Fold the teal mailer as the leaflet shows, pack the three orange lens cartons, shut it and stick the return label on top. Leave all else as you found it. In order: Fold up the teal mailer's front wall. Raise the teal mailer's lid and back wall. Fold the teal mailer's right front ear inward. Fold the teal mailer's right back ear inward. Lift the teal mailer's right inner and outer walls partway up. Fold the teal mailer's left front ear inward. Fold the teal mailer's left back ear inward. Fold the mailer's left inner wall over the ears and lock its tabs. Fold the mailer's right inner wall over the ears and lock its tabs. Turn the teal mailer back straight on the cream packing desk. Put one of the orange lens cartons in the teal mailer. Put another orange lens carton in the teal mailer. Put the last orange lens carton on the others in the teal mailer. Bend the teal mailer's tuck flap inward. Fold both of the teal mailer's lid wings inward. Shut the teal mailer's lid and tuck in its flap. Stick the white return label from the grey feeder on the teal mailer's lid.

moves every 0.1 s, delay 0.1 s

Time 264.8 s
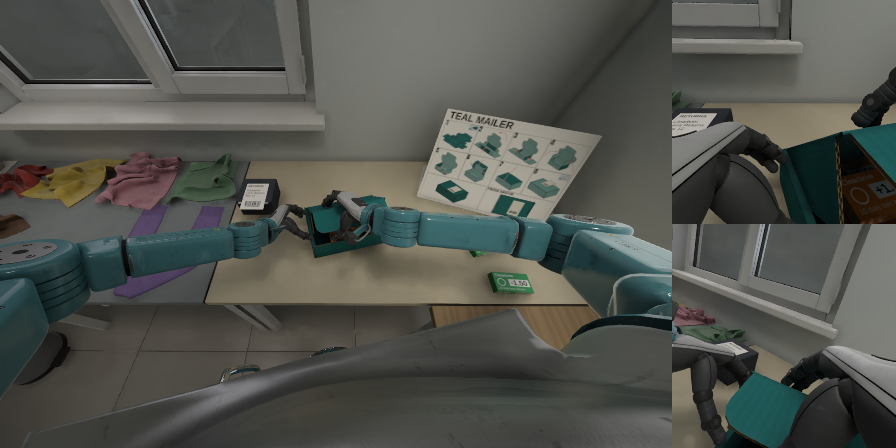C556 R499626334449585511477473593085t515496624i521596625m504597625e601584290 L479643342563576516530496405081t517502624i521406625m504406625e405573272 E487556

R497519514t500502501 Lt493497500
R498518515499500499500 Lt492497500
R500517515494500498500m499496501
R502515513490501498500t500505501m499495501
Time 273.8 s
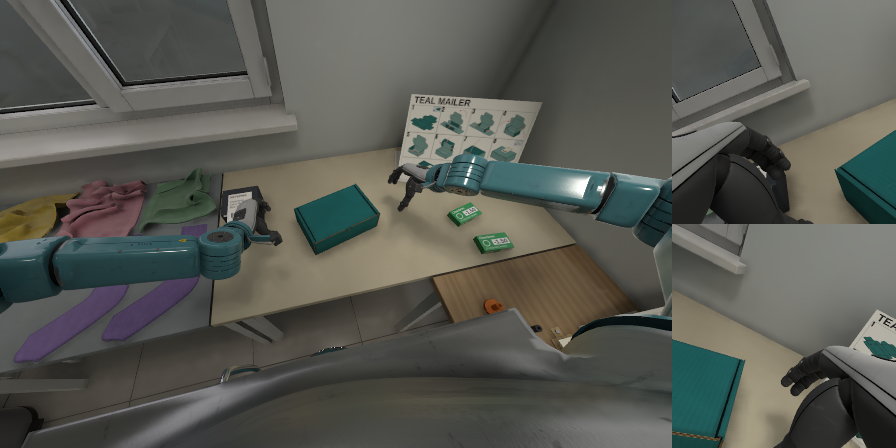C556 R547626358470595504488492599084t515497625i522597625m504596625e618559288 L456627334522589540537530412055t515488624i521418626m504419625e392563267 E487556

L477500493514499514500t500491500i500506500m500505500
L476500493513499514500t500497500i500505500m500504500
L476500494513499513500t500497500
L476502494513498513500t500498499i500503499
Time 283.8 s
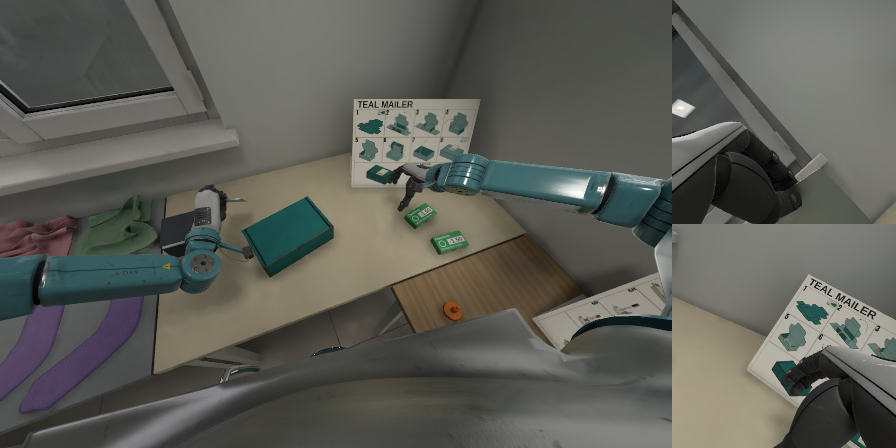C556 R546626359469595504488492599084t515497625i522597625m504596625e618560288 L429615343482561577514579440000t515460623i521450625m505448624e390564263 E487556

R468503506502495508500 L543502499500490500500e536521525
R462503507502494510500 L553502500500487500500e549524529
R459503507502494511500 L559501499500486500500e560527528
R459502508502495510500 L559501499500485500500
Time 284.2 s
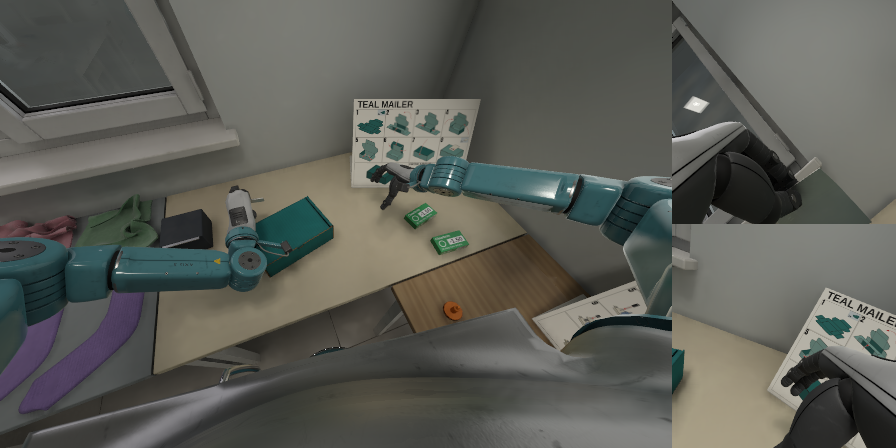C556 R532627361458591503482488598084t515497625i522597625m504596625e613564292 L446616343471561573523579443000t515460623i521450625m505448624e402570271 E487556

R459503508502495510500 L557503498500486500500e565532509
R459503508502494511500 L552506498500488500500e563535497
R459504507502494511500 L535515498500492500500e546531489
R459503507502494511500 L517522497500496500500e527525486
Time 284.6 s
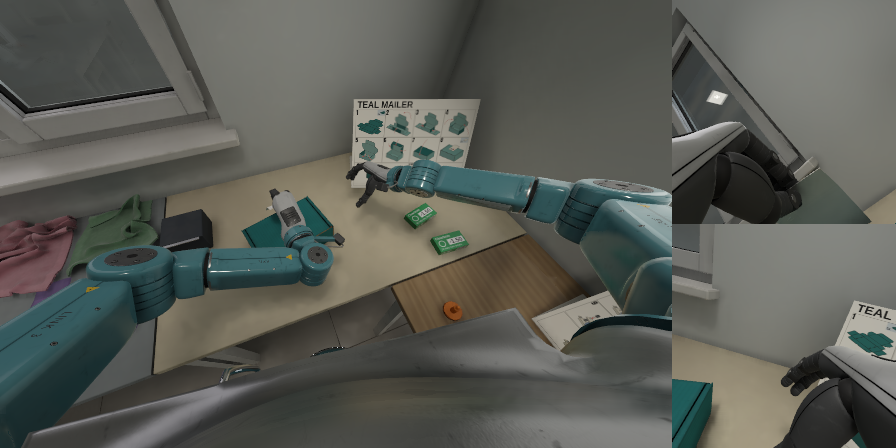C556 R514628364445583502476482596084t515497625i522597625m504596625e603570297 L468618342458562566533579448000t515460623i521450625m505448624e429584276 E487556

R458503508502494510500 L507524495e515521484
R458503509502494510500 L506522493e511518483
R459504508502495511500 L507520491e510517483
R459504508502495511500 L507519490e510516483
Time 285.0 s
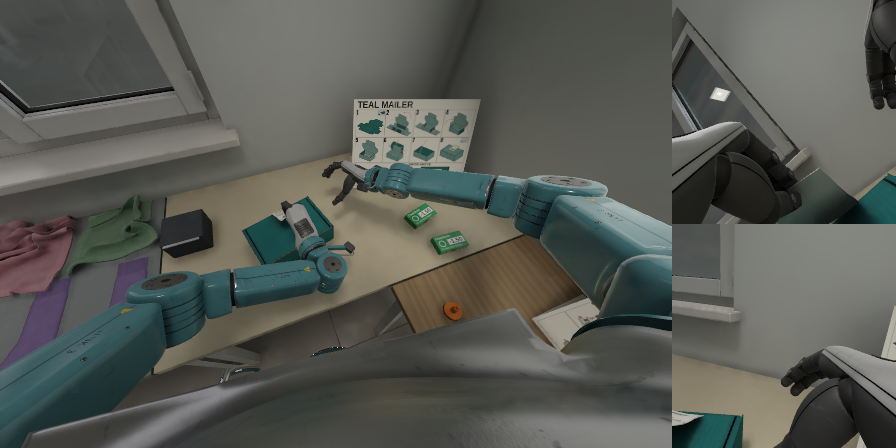C556 R494629368431573498471475592084t515497625i522597625m504596625e587574305 L472629339456562565534579449000t515460623i521450625m505448624e439595267 E487556

R458504508502495510500 L507518490e510515484
R459503508502495510500 L507518491e511514484
R467503506501495509500 L505517493e511513484
R474502504501497506500 L504514494e510510486
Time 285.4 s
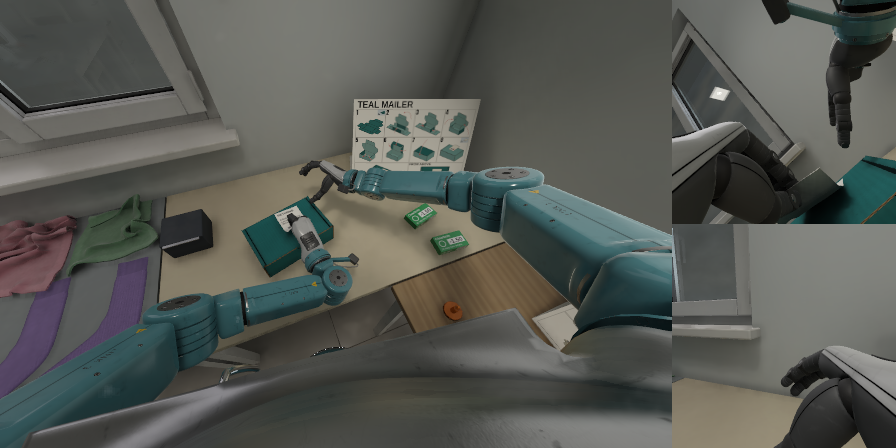C556 R479630370423563494468469590084t515497625i522597625m504596625e573574308 L475635336456562566534579449000t515460623i521450625m505448624e442599262 E487556

R478503497501499503500 L503508496e506506491
R479507488 L502503498
R478508483
R476509482500500500500
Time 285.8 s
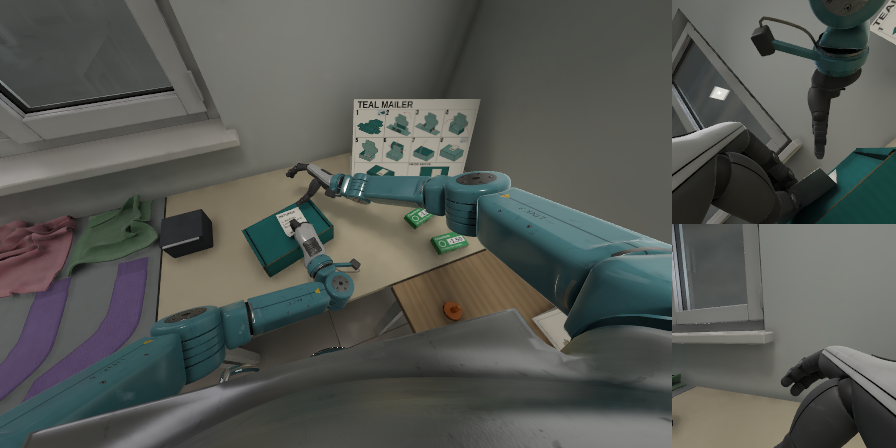C556 R468632367420560493467467589084t515497625i522597625m504596625e561579307 L476638334456562566534579449000t515460623i521450625m505448624e445602258 E487556

R479511485
R486514490 L499500500
R493513494
R498511498
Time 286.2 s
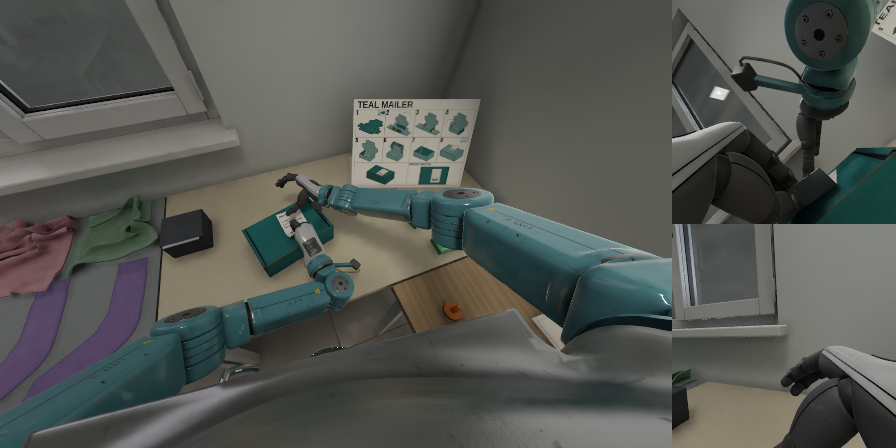C556 R462637362420560493467467589084t515497625i522597625m504596625e557582305 L476638334456562566534579449000t515460623i521450625m505448624e445602258 E487556

R500507500 Lt503489497m499503499
hold
Rt496499499
Rt495499499
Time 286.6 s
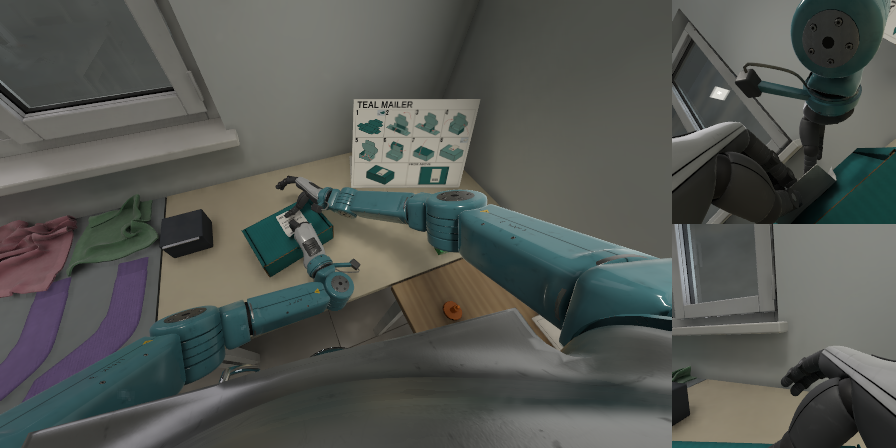C556 R462638362420560492467468589083t519498625i522597625m504596625e555583304 L476638334456561566534579449000t516459624i521449625m504448624e445602258 E487556

Rt494499499
hold
Rt493499500 Lt501492497i499508497m500501499
Rt493499500 Lt500497499i500503499m500501500
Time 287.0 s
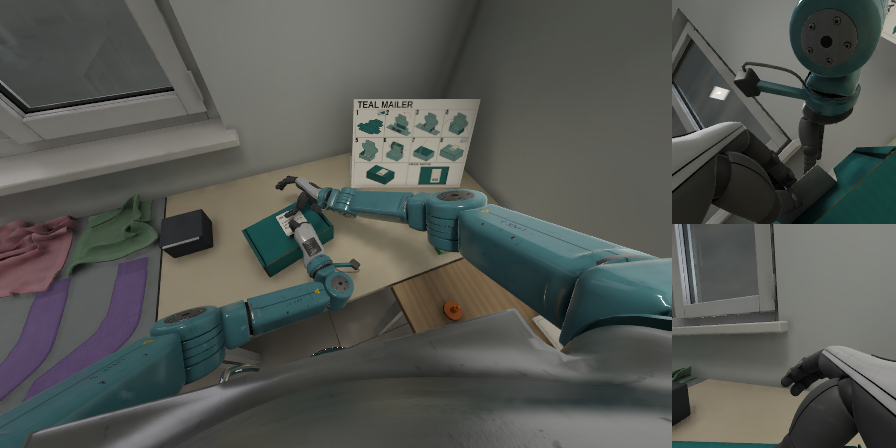C556 R462638362420560492467468589084t518498624i522597625m504596625e555583304 L476639334456562566534579449000t516460624i521449625m504448624e445602258 E487556

Rt492499500 Lt500501500i500499500m500499500
Lt500501500i500499500m500499500
Rt491499499 Lt500502500i500498500m500498500
Lt500502500i500497500m500497500
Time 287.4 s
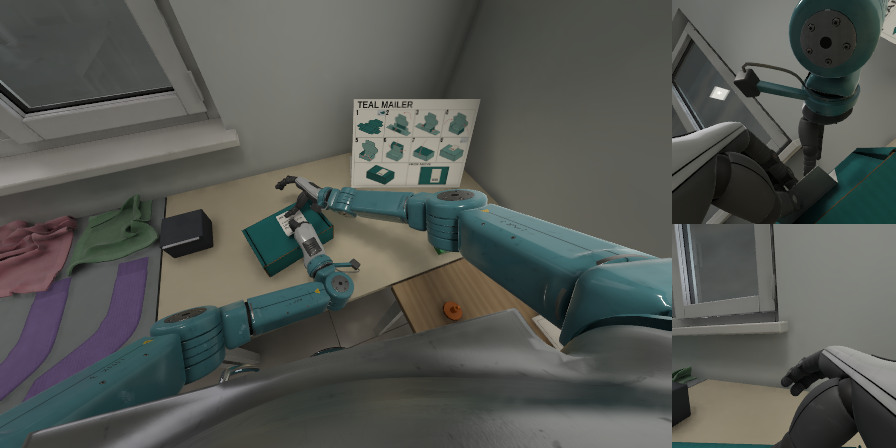C556 R462638362420560492467468589084t517498625i522597625m504596625e555583304 L476638334456561566534579449000t515462624i521448626m504447624e445602258 E487556

Rt491499499 Lt500506500i500493500m500494500
Rt491499499 Lt500510500i500489500m500492501
Lt500510500i500491500m500493501
Rt490499499 Lt500508500i500495500
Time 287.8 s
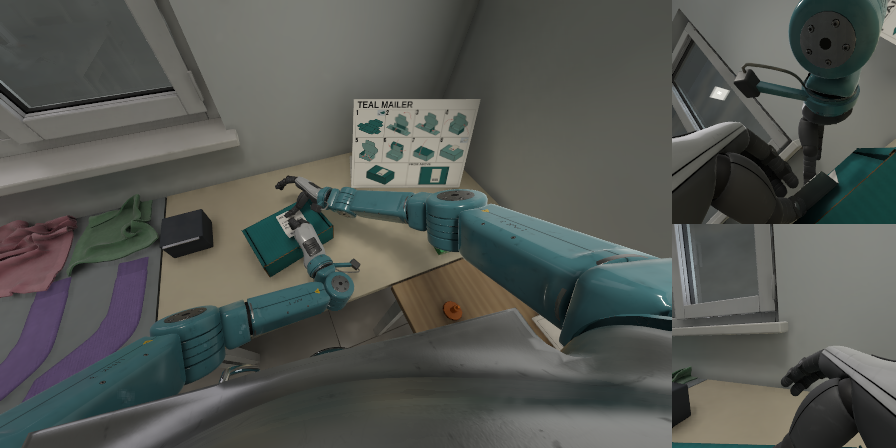C556 R462638362420560492467468589084t517497624i522597625m504596625e555583304 L476638334456561566534579449015t515469624i521440625m504440625e445602258 E487556

Lt500505500
hold
Rt490499499 Lt500501500
Lt500499500
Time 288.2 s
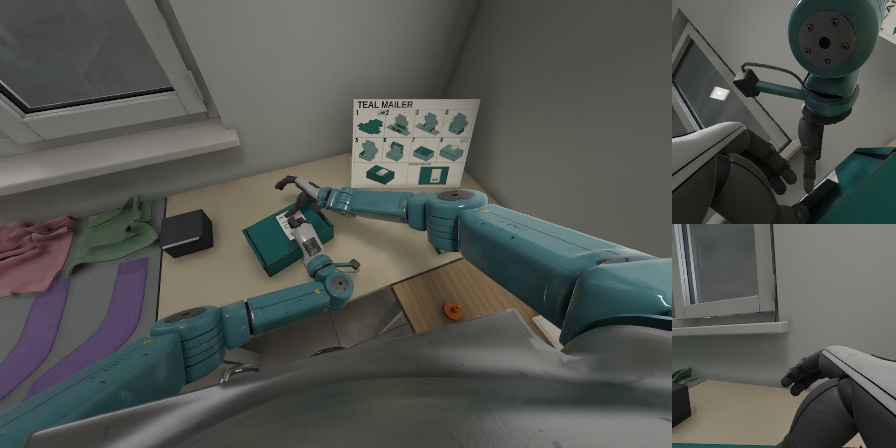C556 R461638362420560492467468589084t516497624i522597625m504596625e555583304 L476638335456561566534579449024t515476624i521437625m504437625e445602258 E487556

L501500499t500498500
Rt490499499 L505500494t499497500
Rt489499499 L509500489e506507489
L512497486499500499500t499497500
